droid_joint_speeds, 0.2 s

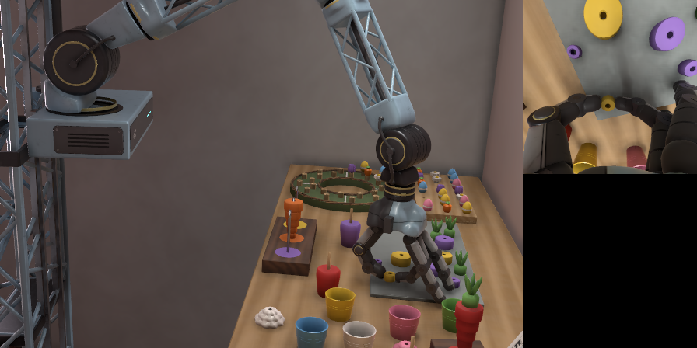R joints 1 55 -20 99 33 31 -14, 714 -184 22, 0 0 -100, 88 -47 0, 18, tips 0 -25 158, 30 110 168, 0 17 160, -30 106 171. Torso joints 582. Base. Camera 416 -1494 636, 2 96 -29, 100 -1 3

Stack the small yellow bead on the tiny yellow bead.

[-0.11, -0.29, 0.03, 0.29, -0.14, -0.02, -0.16, 0.98, 0.000, 0.000, 0.000, 0.000, -0.027, 0.019, 0.000, -0.005, 0.000, 0.000, 0.008, -0.002, 0.000, 0.000, 0.000, 0.00]
